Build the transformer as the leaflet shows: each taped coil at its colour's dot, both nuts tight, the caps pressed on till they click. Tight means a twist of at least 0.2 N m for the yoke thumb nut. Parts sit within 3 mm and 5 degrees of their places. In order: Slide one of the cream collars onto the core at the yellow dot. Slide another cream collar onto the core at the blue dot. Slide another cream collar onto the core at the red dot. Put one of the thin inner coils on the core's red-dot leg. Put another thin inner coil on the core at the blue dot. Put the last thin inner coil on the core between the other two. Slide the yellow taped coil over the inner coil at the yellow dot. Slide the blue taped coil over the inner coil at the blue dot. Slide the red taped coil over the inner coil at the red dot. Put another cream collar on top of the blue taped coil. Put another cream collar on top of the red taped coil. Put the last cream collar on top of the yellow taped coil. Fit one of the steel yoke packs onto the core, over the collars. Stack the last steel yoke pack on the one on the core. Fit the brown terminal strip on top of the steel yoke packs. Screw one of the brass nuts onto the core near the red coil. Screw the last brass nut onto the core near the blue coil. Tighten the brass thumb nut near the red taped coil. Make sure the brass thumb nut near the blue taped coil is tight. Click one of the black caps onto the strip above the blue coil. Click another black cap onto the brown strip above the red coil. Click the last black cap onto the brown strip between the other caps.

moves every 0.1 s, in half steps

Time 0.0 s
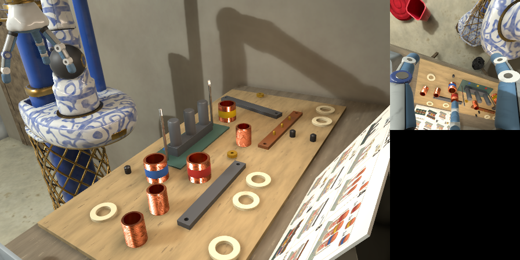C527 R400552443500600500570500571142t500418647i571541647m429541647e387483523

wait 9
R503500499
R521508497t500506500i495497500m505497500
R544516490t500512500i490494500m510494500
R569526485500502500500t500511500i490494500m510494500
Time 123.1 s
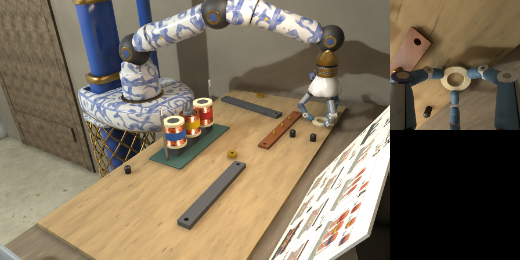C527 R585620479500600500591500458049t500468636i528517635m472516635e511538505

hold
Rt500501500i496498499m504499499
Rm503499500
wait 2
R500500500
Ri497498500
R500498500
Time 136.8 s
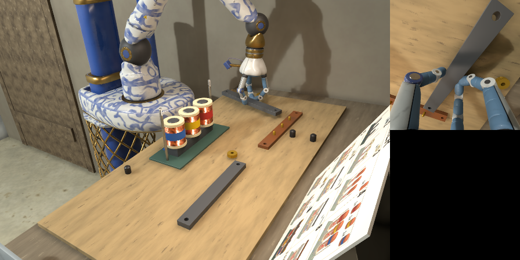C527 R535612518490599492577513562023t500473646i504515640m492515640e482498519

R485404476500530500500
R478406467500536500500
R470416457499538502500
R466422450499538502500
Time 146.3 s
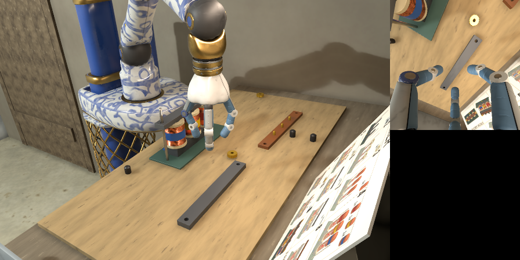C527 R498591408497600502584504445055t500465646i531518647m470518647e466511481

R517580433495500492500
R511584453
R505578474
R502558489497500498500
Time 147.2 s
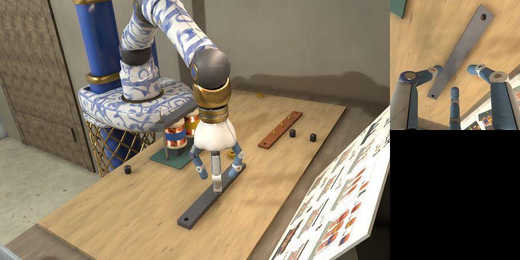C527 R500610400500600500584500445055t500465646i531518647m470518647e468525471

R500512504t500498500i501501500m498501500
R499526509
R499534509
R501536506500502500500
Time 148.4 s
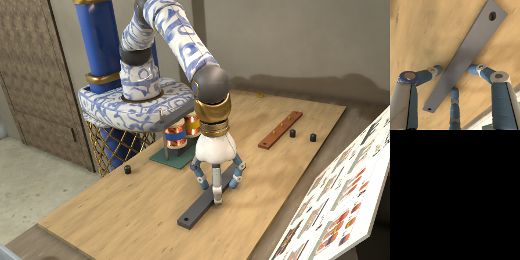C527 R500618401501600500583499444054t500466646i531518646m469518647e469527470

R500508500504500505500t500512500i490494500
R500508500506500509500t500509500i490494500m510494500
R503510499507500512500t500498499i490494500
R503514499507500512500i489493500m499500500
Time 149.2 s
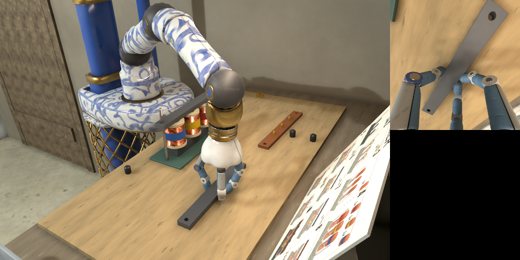C527 R500619401491599507583512445023t500471647i506513640m493513640e473536468

R498510499502500504500t500534482i483480485m516480486
Rt500533483i490479489m509479490
R498508499i491478490
R498506499i492478490m508478491
R498494499
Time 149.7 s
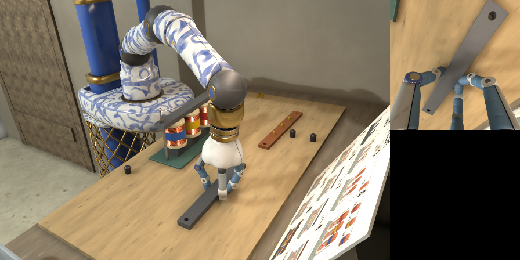C527 R501619401490599508583513445022t500471647i506513640m494513640e474537467

R497476501i493477491m506477491
R496442509
R496410521t500532484i485482485m516482485
R494390539
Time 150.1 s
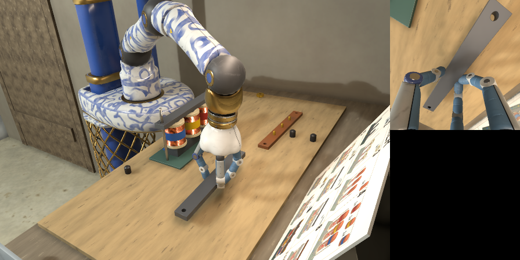C527 R500609403490599508583513445022t500471647i505513642m493513642e472530470

R491394554
R488400566
R488410573
R487414580500502500500
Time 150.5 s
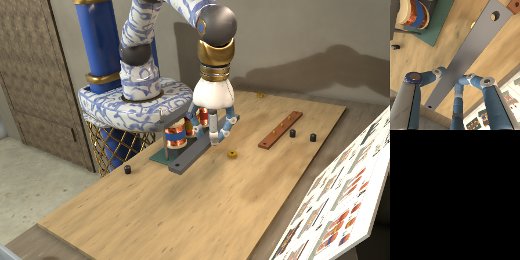C527 R498592414490599507583512445022t500472647i505513641m494513642e468511482

R485420586
R484424592
R484432595i486480485m516481484
R484440599
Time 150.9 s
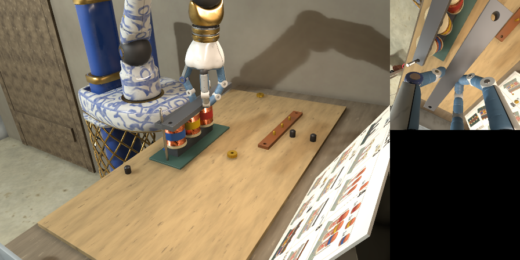C527 R495575435491599506582511444022t500472647i505513641m494513642e461496499

R483448601
R484464592
R487486575
R493512548
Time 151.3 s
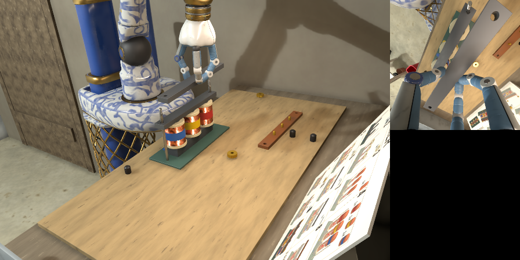C527 R492569454490599507582512444022t500472647i505513641m494513642e454488515

R498526522
R498522506
hold
R499496502
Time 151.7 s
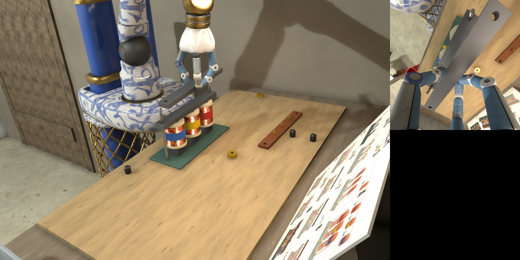C527 R491574457490599507582512444022t500472647i505513641m494513642e454487516

R500496500
hold
hold
hold
hold
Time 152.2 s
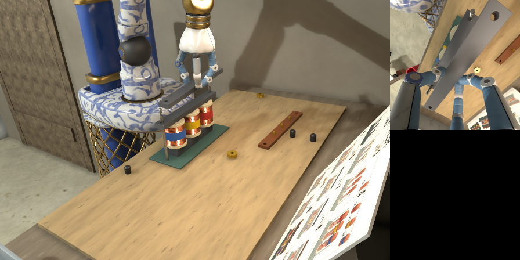C527 R491574457490599507582512444022t500472647i505513641m494513642e454487516

R492498509497500501500
R483502515494500501500
R477502521492498502500
R480504520492498502500
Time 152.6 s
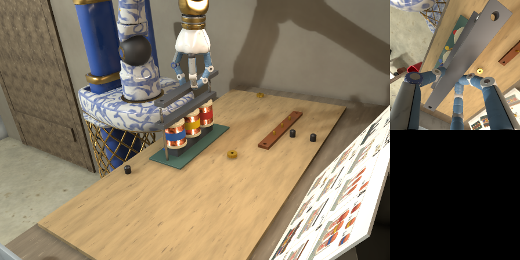C527 R488575460489599503582510444022t500472647i505513641m494513642e451486520

R485508516
R492510509
R496506502500500500500
R500502500
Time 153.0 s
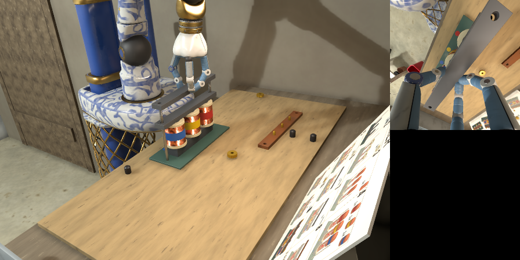C527 R486578461489599501583510444022t500472647i505513641m494513642e450485522

R499498502
R497500501
R500500500
hold
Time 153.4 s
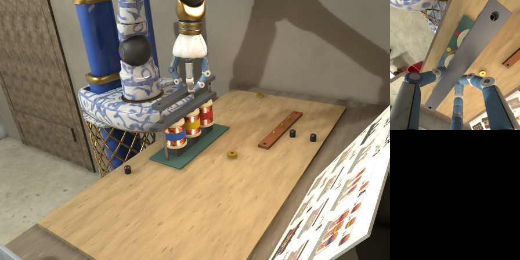C527 R486579461489599501583510444022t500472647i505513641m494513641e450485522

R502498501
R498498503
R499500502
hold
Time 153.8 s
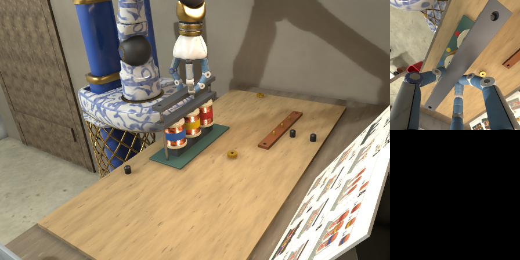C527 R486580461489599501583510444022t500472647i505513641m494513641e450485521

R501498498
R500498500
R499498502
hold
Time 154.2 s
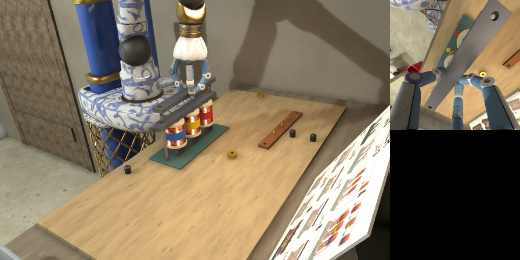C527 R486580461489599501583510444022t500472647i505513641m494513641e450486521

Ri487479485m515480484
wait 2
R500506500
R500520500
R500528500
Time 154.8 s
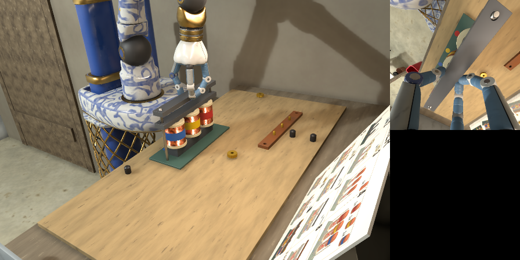C527 R486584461489599502582510444022t500472647i505513641m494513641e451486520

R500526500
R499520502
R499512502
hold
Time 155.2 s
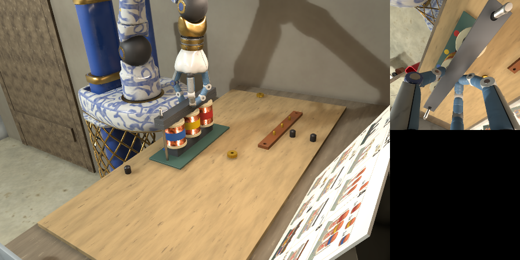C527 R486589461489599501582510444022t500472647i505513641m494513641e452486518

R500496500
R500496500
hold
R500500500t500525489i487487489m514488489
Rt500509497i496494497m504494497
Rt500499500i501500500m499500500
Ri501500500m499500500
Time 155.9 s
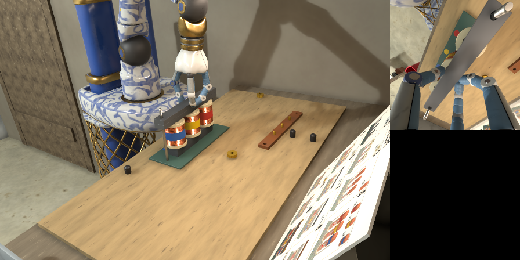C527 R486589461489599501582510444025t500469647i506514642m493514642e452487518

Rt500499500i501501500m498501500
Rt500499500i502501500m498501500
Rt500495499i508503501m492503501
Rt500491499i519507503m482506503
Rt500494499i519503504m482503504
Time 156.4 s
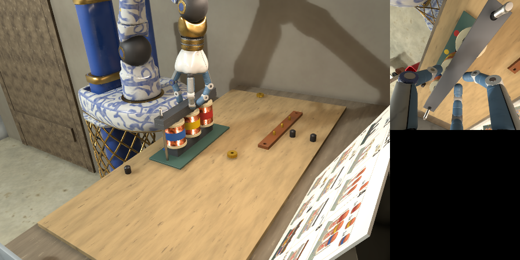C527 R486589461489599501582510444045t500462647i519519644m481518644e452487518

Rt500499500i514501503m487501503
Rt500504500i507499502m493499502
Ri504499501
hold
R500498500m499500500
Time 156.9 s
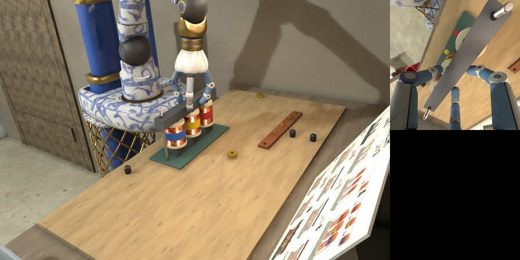C527 R486589461489599501582510444053t500465646i529518646m471517646e452487518

R500494500m499500500
R500478500
R502460501
R511454502
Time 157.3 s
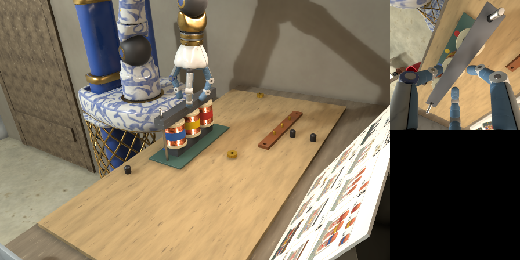C527 R486584461489599501583510444053t500465646i530517646m470517646e451486520

R524456503
R550466508499500497500
R573478512500502496500
R590490515500502496500
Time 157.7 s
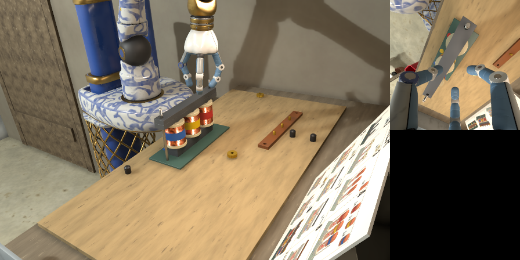C527 R496577463491600501582508444053t500465646i530517646m470517646e453486520

R600498514
R603506517500502496500
R601514517499502494500
R599520516499502494500
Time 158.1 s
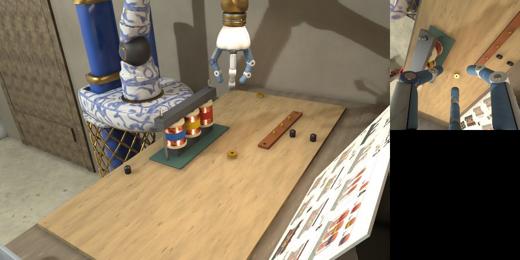C527 R518578466493600501582507443053t500465646i530517646m470517646e463490514

R596526517499502494500
R597536515500502493500
R593542515498502492500
R588552514
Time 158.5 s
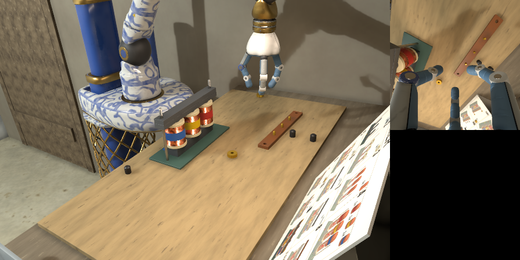C527 R538585469496600501581504441053t500465646i530517646m470517646e475497509

R581562514499500494500
R567574510500502493500
R548580507
R527574506499500494500
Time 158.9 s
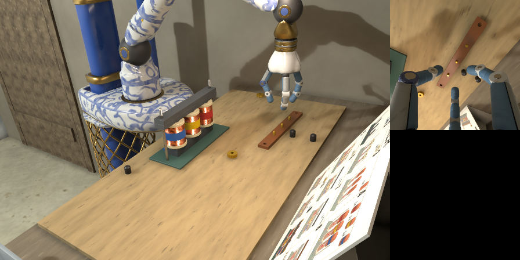C527 R553599472499600501580502441053t500465646i530517646m470517646e487506505

R511560502498500496500
R500536500
R498514499
hold
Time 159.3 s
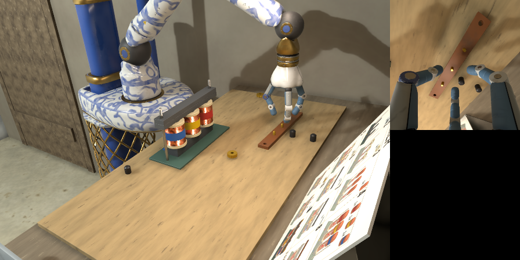C527 R554608472500600500580500441053t500465646i530517646m470517646e490509504

hold
hold
R499516497t500498500i502501500m498501500
R499532494
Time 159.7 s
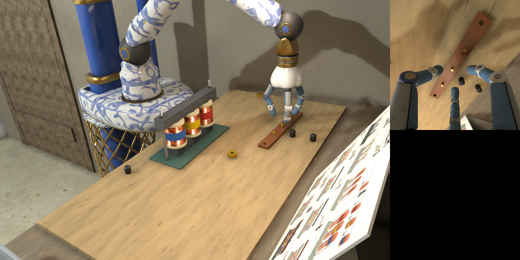C527 R554609472500600500580500441054t500465646i530518646m470518646e490509504

R499542494500502500500
R498542496
R498536499
R498524499
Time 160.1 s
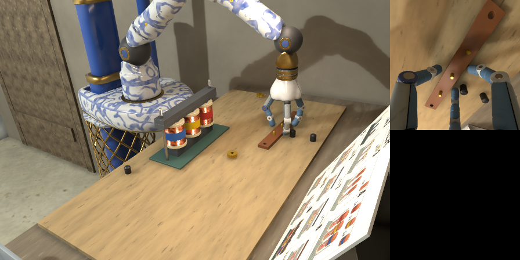C527 R554618471500600500580500440057t500463646i532518646m468518646e492513502

R500512500
hold
hold
Rt500505500i496498500m504498500
R500504500t500511500i491495500m509495500
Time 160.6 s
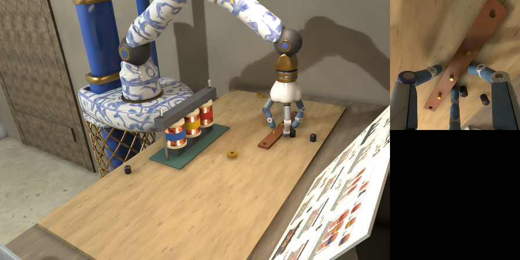C527 R554618471500600500580500440057t500463646i532518646m468518646e493513502

R500504500502500501500t500512500m510494500
R500506500503500502500t500512500i490494500m510494500
R500506500502500504500t500499500i502501500m510494500
R500508500m510493500
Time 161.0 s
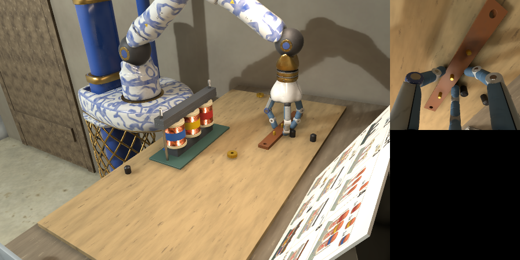C527 R554618471499600501580502440042t500470648i524515647m476515647e493514502

R502510501503500502500t500505498i499498499m506496499
Rt500510497i493495498m504497497
R500510504503500502500t500513497i488493497m508495496
Rt500514496i488492496m510493495
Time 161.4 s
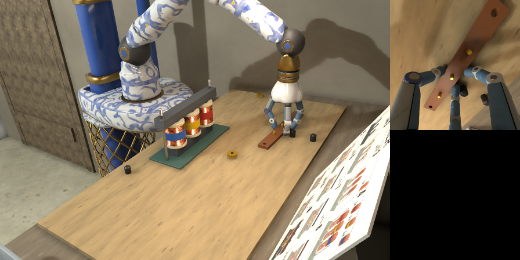C527 R554618470498600501580502440040t500470647i523515646m478514646e494515502

Rm509492496
R500506500i493491497m508491496
R500494500i494491497
R498478499m506490497
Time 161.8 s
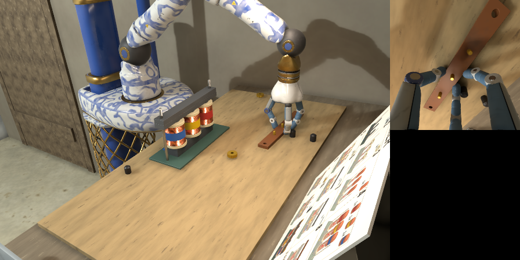C527 R554618471497600503580504440035t500471647i519515645m482514645e494515501

R492448497
R481422497500498500500
R462410492
R448408488i496492497m504490497
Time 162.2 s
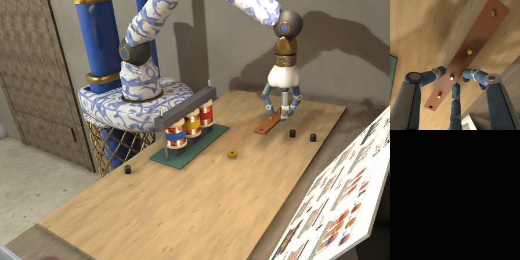C527 R550604470498600502580503441034t500471647i519514645m482514645e487507504

R436414485
R430422483502498501500
R422426481i497492498m504491497
R418430480501498503500
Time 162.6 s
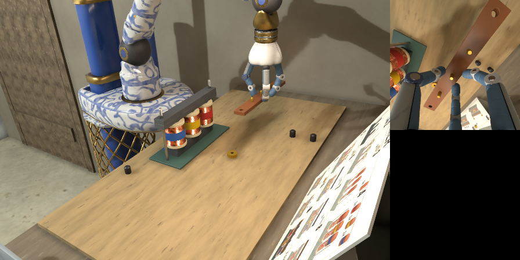C527 R535587467498600502581503441034t500471648i519514645m481513645e474497508

R413436480501498503500
R411442479t500514495i498492498m503490497
R407446478
R404450479502498501500
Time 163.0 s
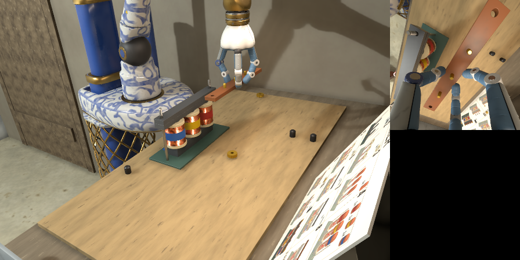C527 R516575462498600502581503442035t500471648i519514645m481513645e461490514

R403458478
R403466478501498503500i499491498
R413482480
R432500484
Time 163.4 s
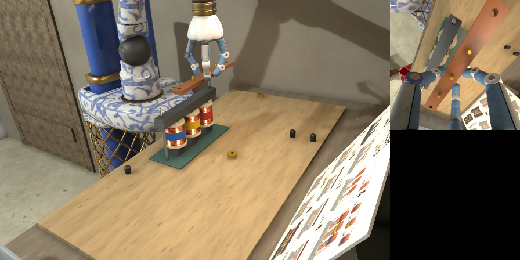C527 R497568458498600502582503443035t500471648i519513645m481513645e451486520

R457520489
R482532495
R496524500
R498510499
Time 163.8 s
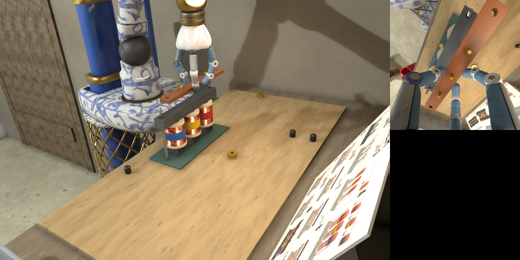C527 R491573457497600503582504443035t500470648i520513645m481513645e450486520

Ri499491499m503491498
R500500500
hold
Rt500513495i492494496m507494496
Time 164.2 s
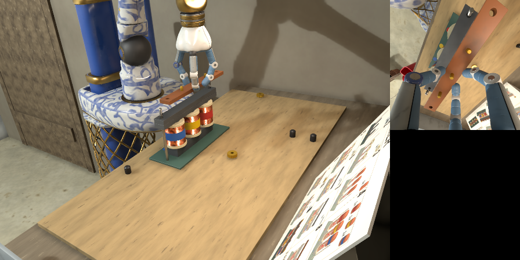C527 R491574457497600503582504443035t500470648i520513646m481513646e450486519

hold
hold
R486504507501500498500t500513496i495492497m504492497
R472510513
